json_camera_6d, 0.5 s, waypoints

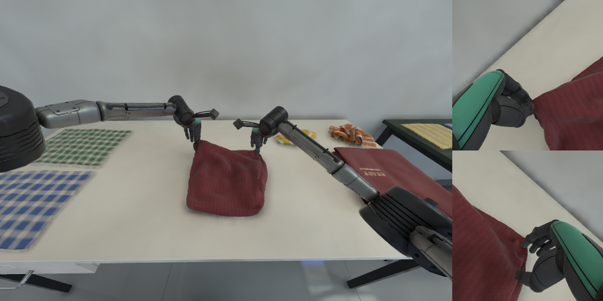R 125 -9 642, 0 76 65, 1 -65 76, 40, tips 13 19 124, 23 74 127, 3 73 126, -13 73 122, -28 74 109. L -124 -44 662, 0 77 64, 0 64 -77, 0, tips 17 -49 121, 16 -61 126, 4 -47 121, -12 -50 122, -28 -52 109. Base. Head 0 31. Camera 1284, 0 -77 -64
{"right": {"position": [0.125, -0.009, 0.642], "rotation": [-1.000, -0.005, 0.011, 0.012, -0.647, 0.763], "gripper": 0.040, "thumb": [0.013, 0.019, 0.124], "index": [0.023, 0.074, 0.127], "middle": [0.003, 0.073, 0.126], "ring": [-0.013, 0.073, 0.122], "little": [-0.028, 0.074, 0.109]}, "left": {"position": [-0.124, -0.044, 0.662], "rotation": [1.000, 0.003, -0.004, -0.005, 0.641, -0.768], "gripper": 0.000, "thumb": [0.017, -0.049, 0.121], "index": [0.016, -0.061, 0.126], "middle": [0.004, -0.047, 0.121], "ring": [-0.012, -0.050, 0.122], "little": [-0.028, -0.052, 0.109]}, "base": [0.000, 0.000, 0.000], "head": [-0.001, 0.549]}

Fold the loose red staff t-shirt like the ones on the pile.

{"right": {"position": [0.124, 0.005, 0.659], "rotation": [-1.000, -0.006, 0.012, 0.013, -0.648, 0.762], "gripper": 0.042, "thumb": [0.014, 0.018, 0.124], "index": [0.021, 0.075, 0.126], "middle": [0.004, 0.075, 0.125], "ring": [-0.013, 0.075, 0.122], "little": [-0.028, 0.076, 0.109]}, "left": {"position": [-0.124, -0.044, 0.662], "rotation": [1.000, 0.002, -0.004, -0.005, 0.641, -0.768], "gripper": 0.000, "thumb": [0.019, -0.070, 0.108], "index": [0.019, -0.037, 0.117], "middle": [0.005, -0.046, 0.120], "ring": [-0.012, -0.051, 0.122], "little": [-0.028, -0.052, 0.109]}, "base": [0.000, 0.000, 0.000], "head": [-0.001, 0.550]}
